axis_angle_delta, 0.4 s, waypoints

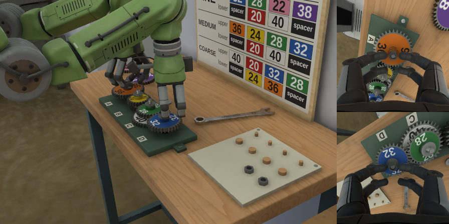R 434 -194 63, 0 0 -100, 40 92 0, 21, tips 18 -18 131, 18 19 131, -18 18 131, -18 -18 131. L 422 23 62, 0 0 -100, 94 33 0, 21, tips 18 19 131, 18 -19 130, -18 -18 130, -18 18 130. Base. Camera 92 -864 466, 39 79 -47, 88 -47 -7

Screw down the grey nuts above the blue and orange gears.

right position: -0.2 1.6 0.0; rotation: 0.00 0.00 1.00 54.0; gripper: 2.1; thumb: 0.0 0.0 0.0; index: 0.0 0.1 0.0; middle: 0.0 0.0 0.0; ring: 0.0 0.0 0.0
left position: 1.2 1.3 0.0; rotation: 0.00 0.00 1.00 57.2; gripper: 2.1; thumb: 0.0 0.0 0.1; index: 0.0 0.0 0.0; middle: 0.0 0.0 0.0; ring: 0.0 0.0 0.0
base: 0.0 0.0 0.0
